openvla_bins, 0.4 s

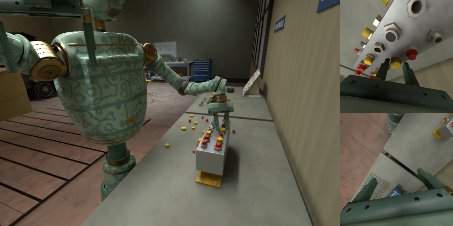R -200 -89 301, 4 94 34, 88 -19 43, 110. L 250 72 820, 8 99 -8, 99 -7 12, 37. Base. Camera 1395, -4 -94 -34

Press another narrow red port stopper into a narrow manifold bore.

128 128 128 128 128 128 255 127 104 119 128 128 128 58 128 128 128
